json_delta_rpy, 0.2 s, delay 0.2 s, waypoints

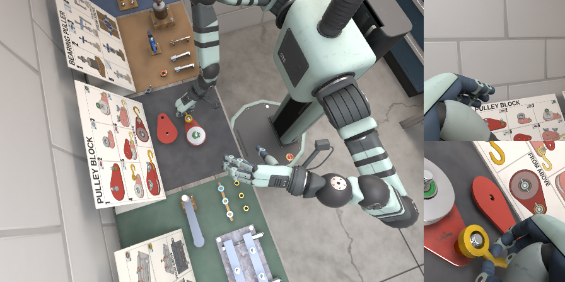R 490 -54 19, 6 -3 -100, 99 15 5, 1, tips 15 29 91, 16 46 92, 6 38 53, -8 36 47. L 405 261 405, 31 -80 -52, -91 -8 -41, 81, tips 13 10 103, 18 -89 104, 3 -89 105, -11 -90 102. Base. Camera 526 368 957, -10 -28 -95, -95 32 1

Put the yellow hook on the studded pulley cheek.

{"right": {"position": {"x": 0.1, "y": -0.2, "z": -2.4}, "rotation": {"roll": 0.1, "pitch": 0.3, "yaw": 0.1}, "thumb": {"thumb_x": 0.4, "thumb_y": 5.3, "thumb_z": -1.8}, "index": {"index_x": 1.0, "index_y": -4.8, "index_z": -3.0}, "middle": {"middle_x": 0.0, "middle_y": -0.5, "middle_z": 0.7}, "ring": {"ring_x": 0.0, "ring_y": -0.4, "ring_z": 0.4}}, "left": {"position": {"x": 0.8, "y": 1.1, "z": 0.4}, "rotation": {"roll": 0.1, "pitch": -0.1, "yaw": 0.0}}, "base": {"forward": -0.1, "left": 0.5, "turn_left": 0.0}}
